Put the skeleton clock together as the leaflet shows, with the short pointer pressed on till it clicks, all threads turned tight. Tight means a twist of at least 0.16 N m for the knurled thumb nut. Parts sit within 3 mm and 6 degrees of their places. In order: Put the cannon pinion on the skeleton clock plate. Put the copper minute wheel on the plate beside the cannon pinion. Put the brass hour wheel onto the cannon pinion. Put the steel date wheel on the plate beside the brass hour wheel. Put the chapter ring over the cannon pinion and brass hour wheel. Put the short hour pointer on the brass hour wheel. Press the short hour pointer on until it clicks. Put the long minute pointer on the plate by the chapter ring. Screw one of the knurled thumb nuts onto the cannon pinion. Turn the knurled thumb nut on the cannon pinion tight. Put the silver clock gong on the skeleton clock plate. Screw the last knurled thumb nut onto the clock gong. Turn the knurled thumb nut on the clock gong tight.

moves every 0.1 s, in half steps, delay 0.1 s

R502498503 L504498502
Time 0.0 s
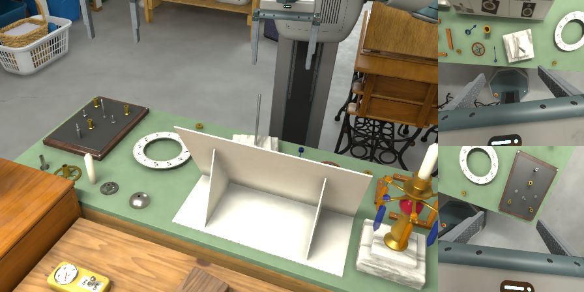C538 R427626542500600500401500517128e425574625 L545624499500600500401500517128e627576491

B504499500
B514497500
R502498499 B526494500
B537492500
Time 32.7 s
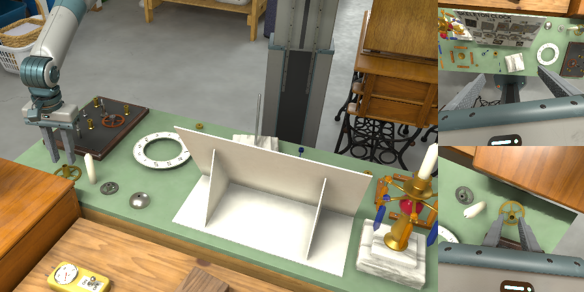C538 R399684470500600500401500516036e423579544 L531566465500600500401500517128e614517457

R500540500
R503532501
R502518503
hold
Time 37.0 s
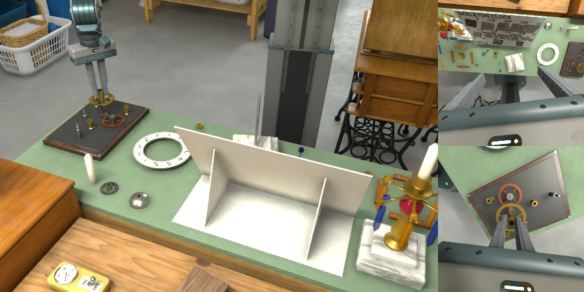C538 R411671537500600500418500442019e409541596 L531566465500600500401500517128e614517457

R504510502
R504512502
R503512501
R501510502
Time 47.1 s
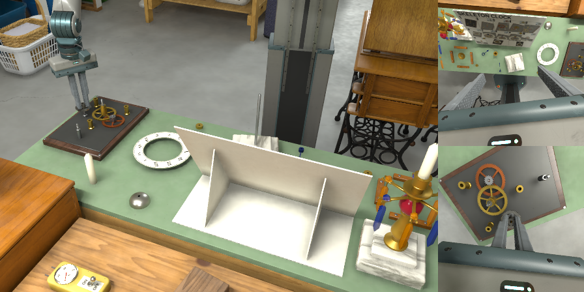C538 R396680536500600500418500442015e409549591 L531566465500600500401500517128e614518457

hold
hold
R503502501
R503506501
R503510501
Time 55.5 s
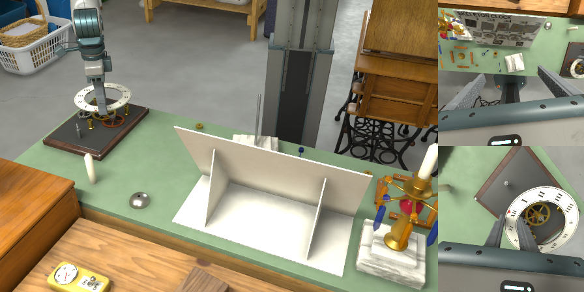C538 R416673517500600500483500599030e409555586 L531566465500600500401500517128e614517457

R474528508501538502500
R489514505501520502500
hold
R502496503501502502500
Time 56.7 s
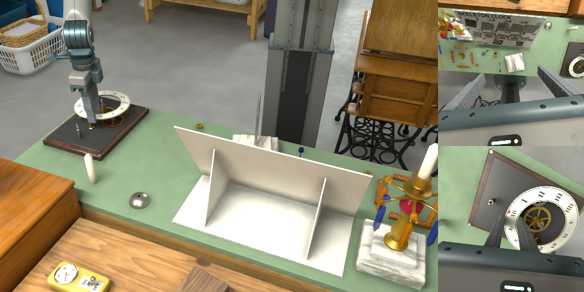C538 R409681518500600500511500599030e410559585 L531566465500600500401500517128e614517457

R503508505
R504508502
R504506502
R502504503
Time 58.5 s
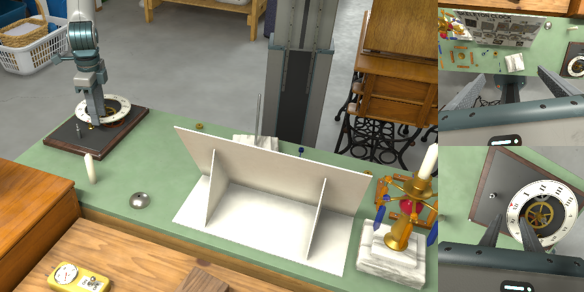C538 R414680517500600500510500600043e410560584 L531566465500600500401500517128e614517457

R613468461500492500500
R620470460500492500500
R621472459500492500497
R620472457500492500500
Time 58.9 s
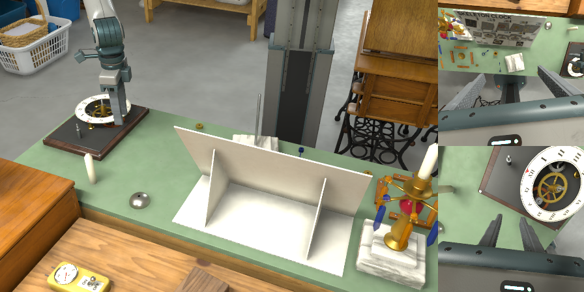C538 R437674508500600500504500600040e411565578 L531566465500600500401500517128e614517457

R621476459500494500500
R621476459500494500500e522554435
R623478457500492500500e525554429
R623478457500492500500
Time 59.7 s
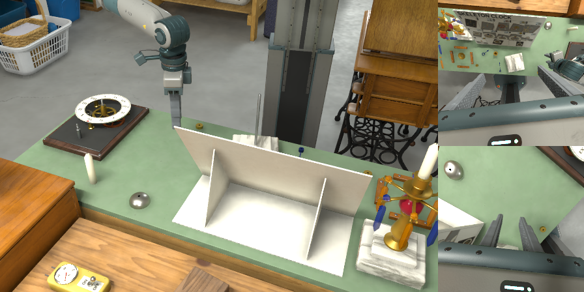C538 R478667493500600501495499600040e420583557 L531566465500600500401500517128e614517457

R624486459500492500500e564552405
R623488457500492500500e570546403
R623488457500492500500e576544405
R624490459500492500500e584544409
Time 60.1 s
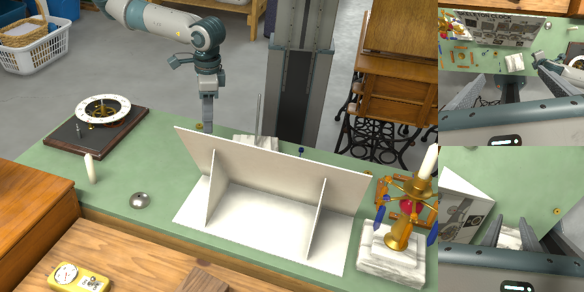C538 R499665486500600501491499600040e432593540 L531566465500600500401500517128e614517457

R624492459499492498500e590540412
R624496459499490498500e594534414
R622498460500492500500e598530419
R624502459500492500500e604526422
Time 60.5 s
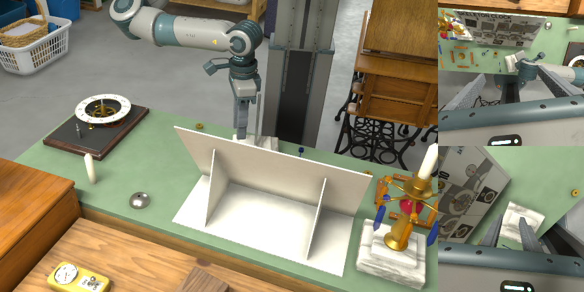C538 R521665478500600501485499599040e447601524 L531566465500600500401500517128e614517457

R624502459498492501500e606520428
R625508461498492501500e607518434
R622510460497492499500e611514439
R622514460499492498500e611512446
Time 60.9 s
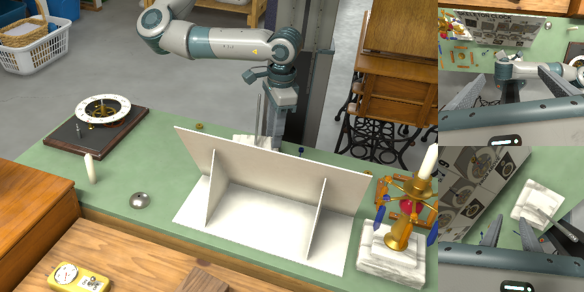C538 R546666469500600501480499598040e472605508 L531566465500600500401500517128e614517457

R621518461499492498500e614508451
R622522463499492498500e616506457
R620530464497494499500e617504464
R617538464497494499500
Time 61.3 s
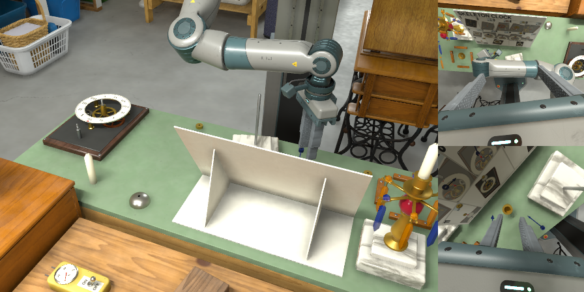C538 R565670463500600501476499597040e487607502 L532566465500600500401500517128e614517457

R609548466497494499500
R594562472
R574572478499496498500
R546566486
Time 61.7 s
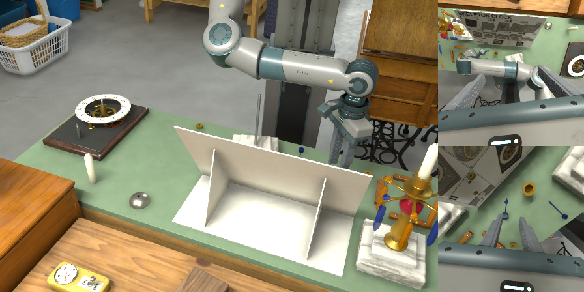C538 R584679457500600501472499596040e508608498 L532566465500600500401500517128e614517457

R522554493497498499500
R506532498
R501514502
hold
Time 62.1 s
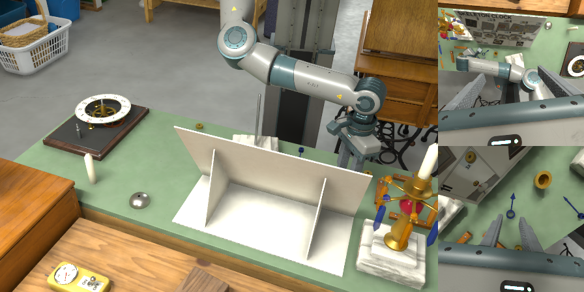C538 R589688455500600501471499596040e517610500 L532566465500600500401500517128e614517457

hold
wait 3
R498498501
R497500502
hold
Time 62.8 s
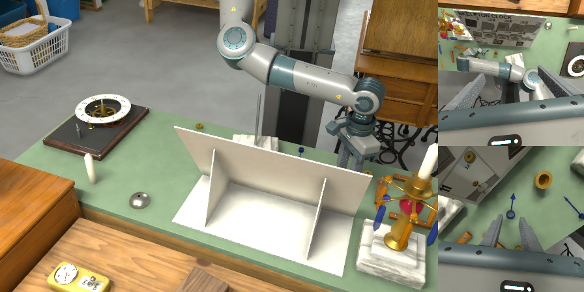C538 R589689455500600500471500596040e517610500 L532566465500600500401500517128e614517457

hold
hold
R497510499500498500500
R495524496e506498498
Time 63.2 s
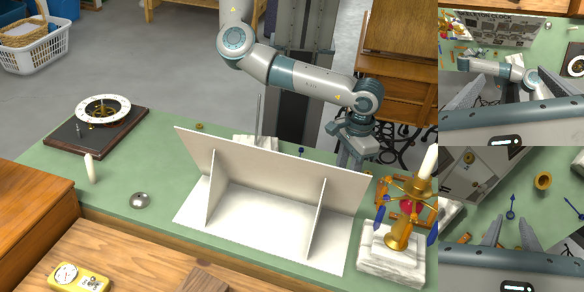C538 R588689455500600500471500596040e517610500 L532566465500600500401500517128e614517457

R496530498500498500500
R497528499
R499520503
R499514503
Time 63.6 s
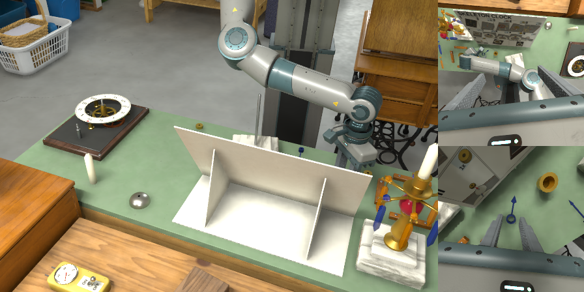C538 R588694455500600500470499595040e518611500 L532566465500600500401500517128e614517457

hold
hold
hold
R500498500500500500460
hold
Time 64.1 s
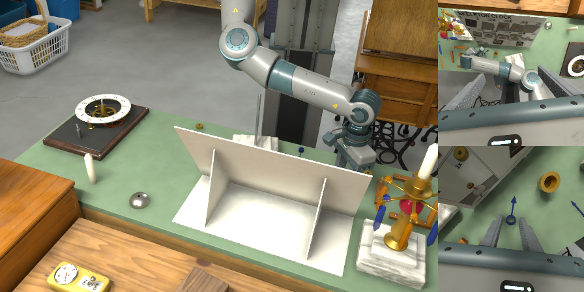C538 R588696455500600500470500595040e518611501 L532566465500600500401500517128e614517457

hold
R499498503
hold
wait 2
R497476502
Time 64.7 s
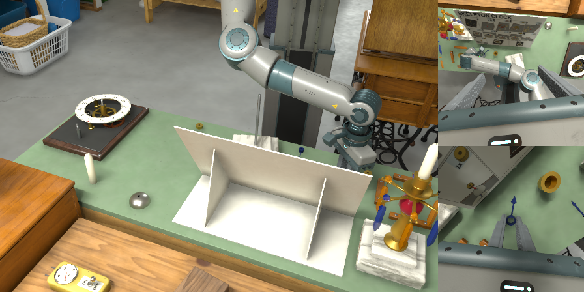C538 R588696455500600500470499595022e518611501 L532566465500600500401500517128e614517457

R492452505
R470424513500502500500
R445414522500504500500e421484490
R417418531500506500500e398484498
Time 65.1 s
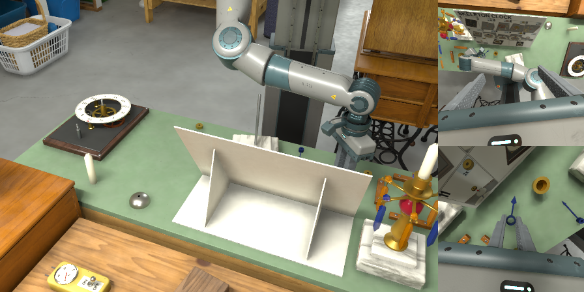C538 R585687456500600500471500596022e514610500 L532566465500600500401500517128e614517457

R400430537502508499500e388488509
R389446542503510501500e386494520
R384456545503510501500e384494528
R382464546501510502500e387494536
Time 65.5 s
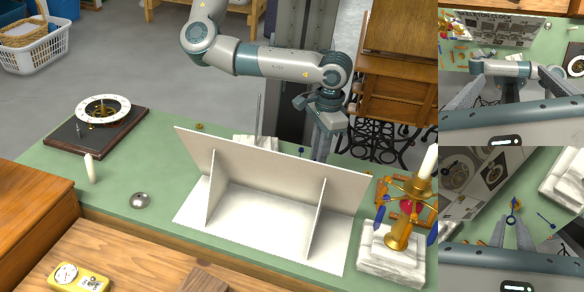C538 R567675462501600499476501597022e494608501 L532566465500600500401500517128e614517457

R382468549501510502500e387490543
R380472550503512501500e389488549
R381474552503512501500e389484554
R381478552503512501500
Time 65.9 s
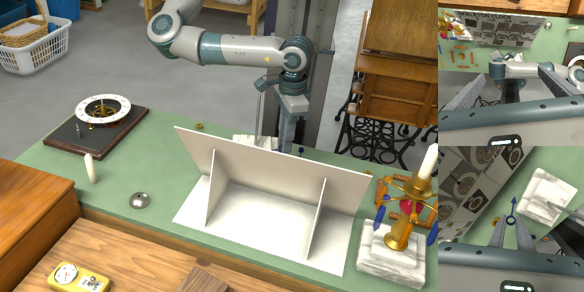C538 R546669470501600499482501598022e473607509 L532566465500600500401500517128e614517457

R382480554501510502500
R383482555501510502500
R383484555501512502500e401468575
R384486557501512502500e401460579
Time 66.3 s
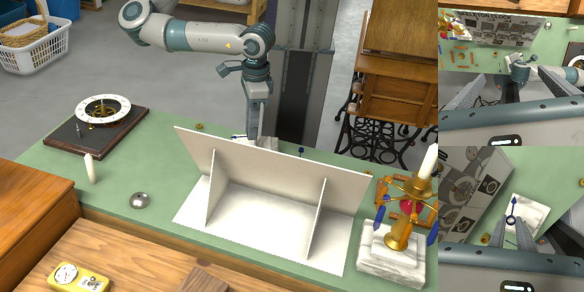C538 R524666479501600500489501599022e453604521 L531566465500600500401500517128e614517457

R383486555501512502500
R384488557500512500500
R385490559500512500500
R385490559500510500500
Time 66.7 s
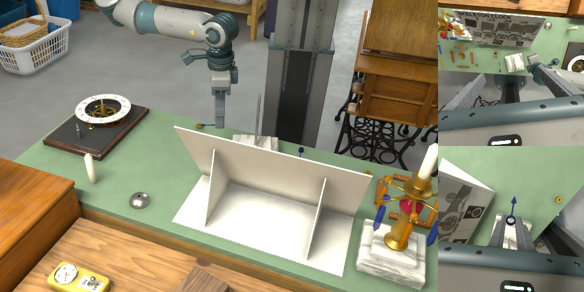C538 R502664489500600500497500600022e436596537 L531566465500600500401500517128e614517457

R385492559501510502500
R385492559501512502500e433426594
R386494560501512502500
R386496560500512500500
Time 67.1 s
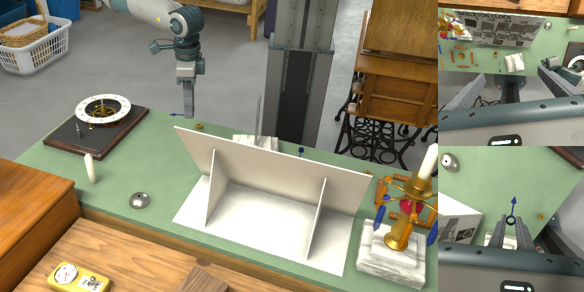C538 R478663501500600500505500600022e419581560 L531566465500600500401500517128e614517457

R386498560500512500500
R385498559500514500500
R386498560500514500500
R388500562500514500500
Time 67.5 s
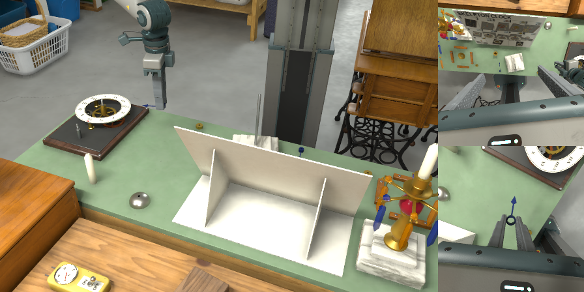C538 R458663512500600500513500599022e411566577 L531566465500600500401500517128e614517457

R386502563501512502500
R388504562501514502500
R388506562500514500500
R388508562500516500500
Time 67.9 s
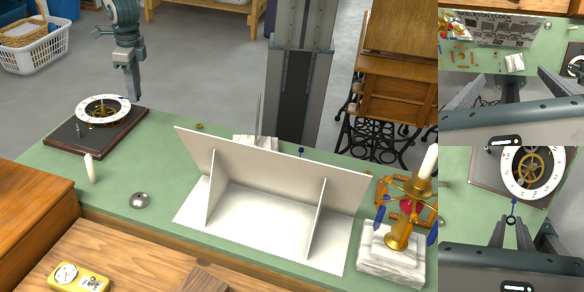C538 R439664521500600500520499598022e409554586 L531566465500600500401500517128e614517457

R388512562498516501500
R394516560499518503500
R406522554499518503500
R431526541501518502500
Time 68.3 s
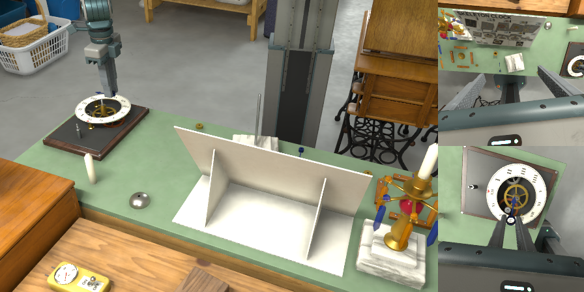C538 R419667532500600500530500595022e409542594 L531566465500600500401500517128e614517457

R455528527500514500500
R478520514
hold
hold
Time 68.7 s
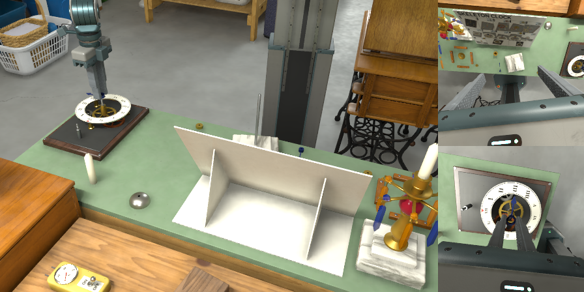C538 R411671536501600500538500593022e409541595 L531566465500600500401500517128e614517457

hold
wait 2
R503496501500502500500
R504496499
hold
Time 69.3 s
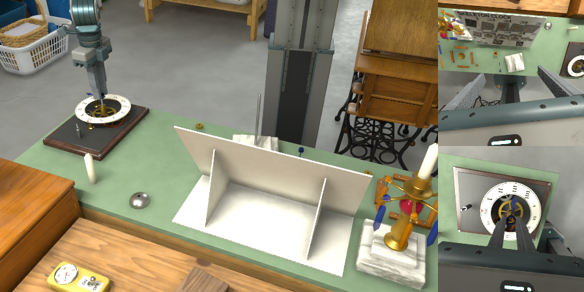C538 R411672536500600500538500593022e409541595 L531566465500600500401500517128e614517457

hold
hold
R504498502
R502502503
R502508503
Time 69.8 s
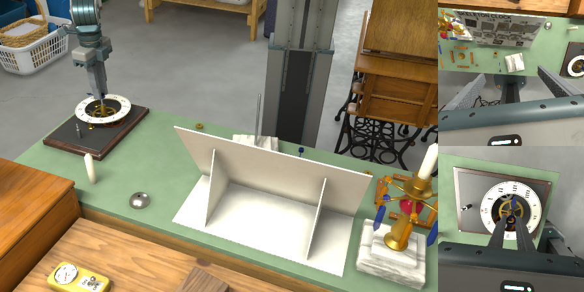C538 R411671536500600500538500592022e409541595 L531566465500600500401500517128e614517457

R501510502
R503512501
R503512501
R503512501
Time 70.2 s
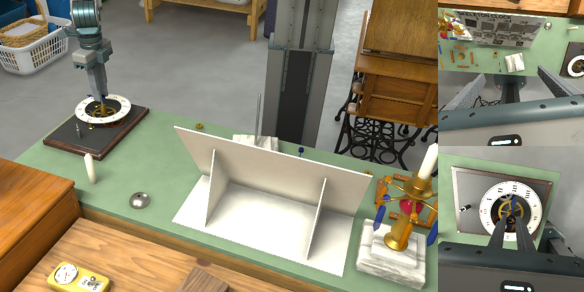C538 R411673536501600500538500592022e409543594 L531566465500600500401500517128e614517457

R501510502498498501500
R501510502
R502510503
R504510502
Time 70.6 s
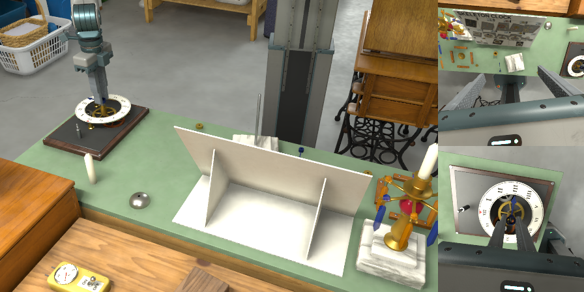C538 R411676536500600500538500593022e409545593 L531566465500600500401500517128e614517457

R503512501
R503512501
R501510502
R501506502
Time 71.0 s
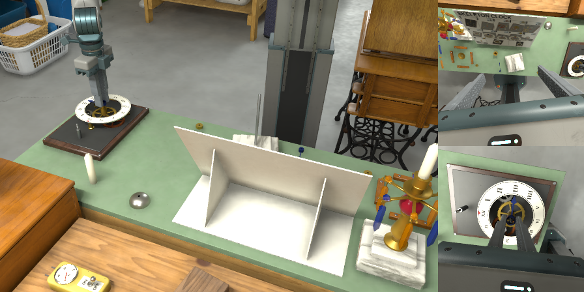C538 R412679536500600500537500593022e409547593 L531566465500600500401500517128e614517457

R503504501
R503506501
R503496501
R501492502
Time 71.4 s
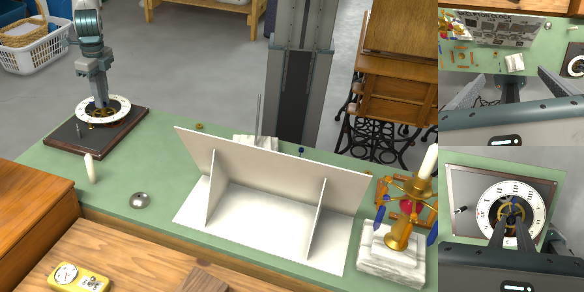C538 R411680536500600500538500593022e409548592 L532566465500600500401500517128e614517457

hold
hold
hold
hold
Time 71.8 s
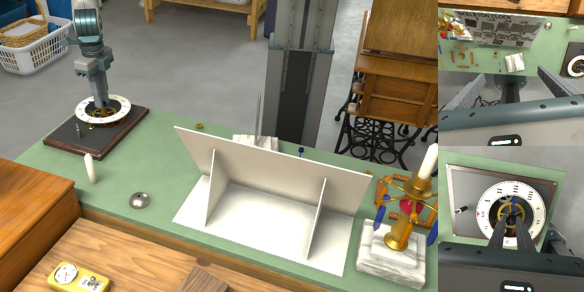C538 R411679536500600500538500593022e409547593 L531566465500600500401500517128e614517457

R503496501
hold
R504494502
hold
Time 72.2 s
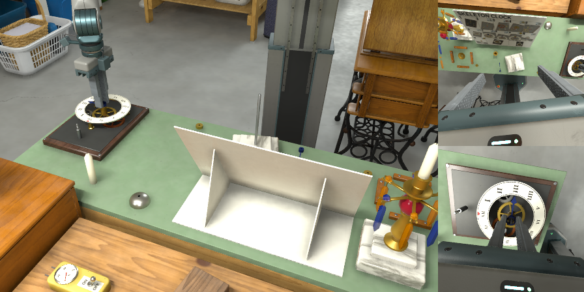C538 R411679536500600500537500593022e409547593 L531566465500600500401500517128e614517457

R502498503
hold
R501504502
R503504501
